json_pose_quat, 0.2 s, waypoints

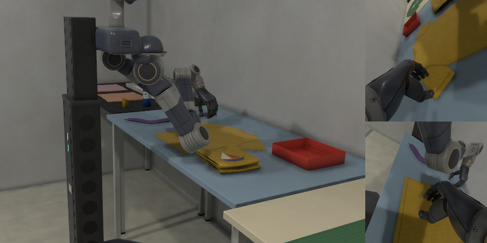R 306 16 111, 0 0 -100, 37 93 0, 36, tips 15 21 124, 21 72 125, 4 72 125, -12 73 122, -28 75 109. L 580 220 55, 8 2 -100, -22 98 0, 40, tips 15 -19 125, 21 -74 125, 4 -75 125, -12 -75 122, -27 -77 109. Base. Camera -499 -1603 564, 45 86 -25, 89 -46 2
{"right": {"position": [0.306, 0.016, 0.111], "rotation": [0.000, -0.188, -0.982, 0.002], "gripper": 0.036, "thumb": [0.015, 0.021, 0.124], "index": [0.021, 0.072, 0.125], "middle": [0.004, 0.072, 0.125], "ring": [-0.012, 0.073, 0.122], "little": [-0.028, 0.075, 0.109]}, "left": {"position": [0.580, 0.220, 0.055], "rotation": [0.039, -0.110, 0.993, 0.006], "gripper": 0.040, "thumb": [0.015, -0.019, 0.125], "index": [0.021, -0.074, 0.125], "middle": [0.004, -0.075, 0.125], "ring": [-0.012, -0.075, 0.122], "little": [-0.027, -0.077, 0.109]}, "base": [0.000, 0.000, 0.000]}

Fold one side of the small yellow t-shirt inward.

{"right": {"position": [0.296, 0.045, 0.101], "rotation": [0.001, -0.145, -0.989, 0.002], "thumb": [0.015, 0.022, 0.124], "index": [0.021, 0.073, 0.125], "little": [-0.027, 0.075, 0.109]}, "left": {"position": [0.585, 0.226, 0.047], "rotation": [0.039, -0.071, 0.997, 0.005], "middle": [0.004, -0.075, 0.124]}}
